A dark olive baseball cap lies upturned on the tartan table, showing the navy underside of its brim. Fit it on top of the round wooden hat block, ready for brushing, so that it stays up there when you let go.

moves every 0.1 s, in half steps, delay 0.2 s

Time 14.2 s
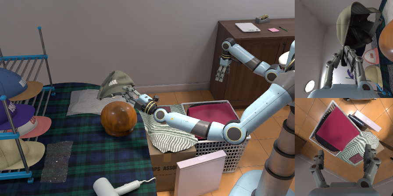C534 R625735656502600498439500421104e683702610 L472682537423475558467594497003e590694473

L500502500
L500508500
L501520499
L501534499499500499500
L503550500
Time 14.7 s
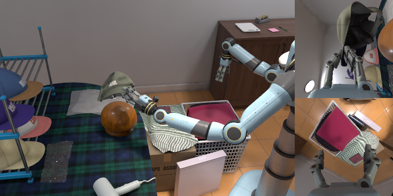C534 R625735656502600498439500421104e683702610 L472686537423475558468595497003e591694474

L501558499497500500500
L503562497496500499500
L503560494
L504552490
L504542487
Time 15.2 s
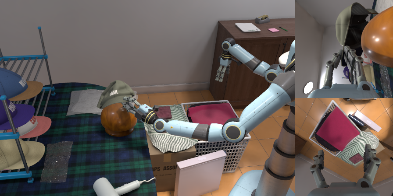C534 R625735656502600498439500421104e683702610 L473700536423478559468595494003e591695478

L505534483503500500500
L505526477506500500500
L506522476507500501500
L506520476507500501500
L505518480
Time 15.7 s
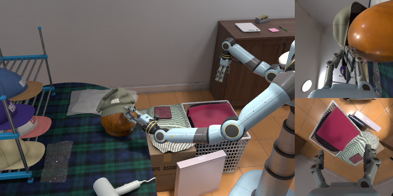C534 R625735656502600498439500421104e683702610 L474710530423475558468595498002e590694480

L505518483506500500500
L505518483507500501500
L505518486
L502514489503498500500
L503510491503498500500
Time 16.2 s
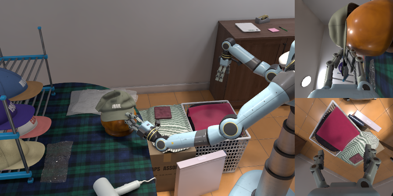C534 R625735656502600498439500421104e683702610 L475715526423472557467594502002e588693482

L501506496503500500500
L500504497
L501502499
hold
hold
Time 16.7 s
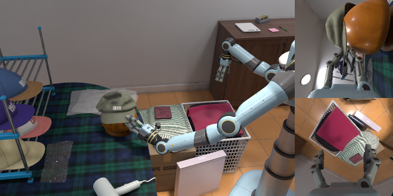C534 R625735656502600498439500421104e683702610 L475716525423471556467594504002e587692483

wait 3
L499500499
hold
L500500500
hold
hold
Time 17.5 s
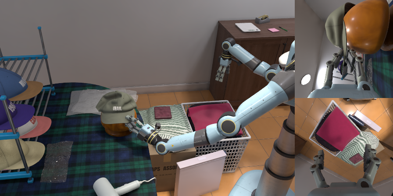C534 R625735656502600498439500421104e683702610 L475717525423471556467594504002e587692484

L500500500500500500517
hold
hold
hold
L501500499
L503500497
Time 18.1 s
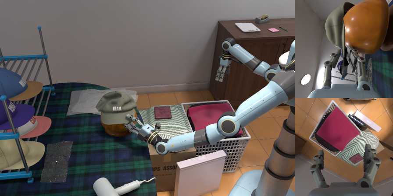C534 R625735656502600498439500421104e683702610 L475717525423471556467594504020e587691484

L508502494500500500507
L515504490
L525508482500500500515
L536510473
L545516466501500501508
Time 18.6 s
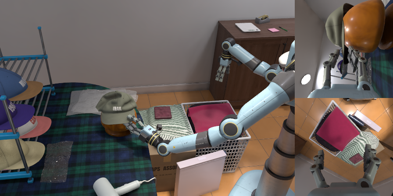C534 R625735656502600498439500421104e683702610 L478718523423471556468595504034e591695479

L552518461
L552518461500500500506
L547514467
L533510476
L518506487
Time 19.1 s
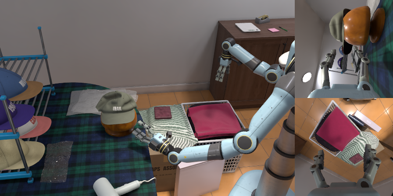C534 R626735656502600498439500421104e683702610 L492723513422472556468595504047e604701465

L508502494
R501500499
hold
hold
hold
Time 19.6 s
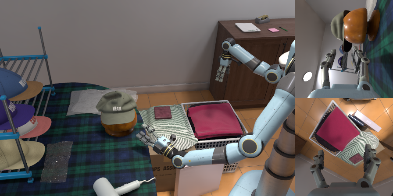C534 R626735656502600498439500421104e683702610 L493724511423471556468595504047e606702463

hold
hold
hold
hold
hold
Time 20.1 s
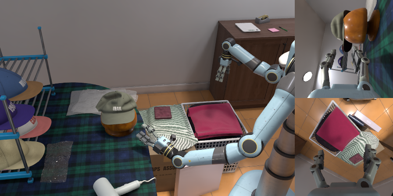C534 R626735656502600498439500421104e683702610 L493724511423471556468595504047e606702463

hold
hold
hold
hold
hold
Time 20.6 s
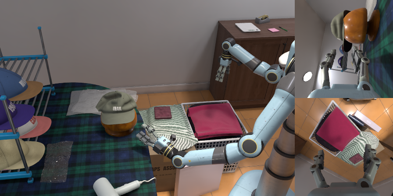C534 R626735656502600498439500421104e683702610 L493724512423471556468595504047e606702463

done
